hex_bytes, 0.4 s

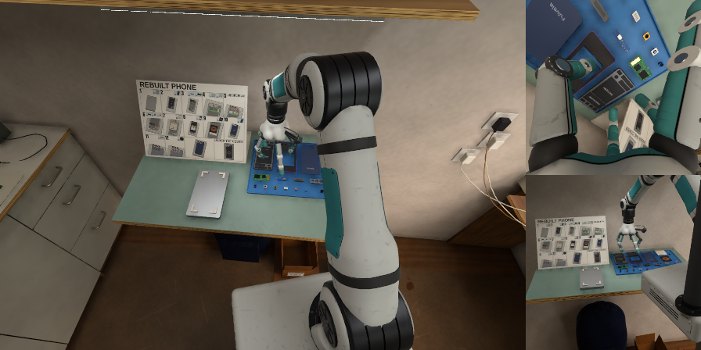R 44 706 652, 1 100 -2, -99 1 15, 83, tips 0 -53 147, 113 -37 129, 28 38 147, -28 38 147, -113 -37 129. Base. Camera 817, 0 80 61, 100 0 0

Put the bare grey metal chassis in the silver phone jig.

5C09BBA4E7F17D478E89E80082D7FA8008008007F67F07FA80A7F07FA800800800800800800
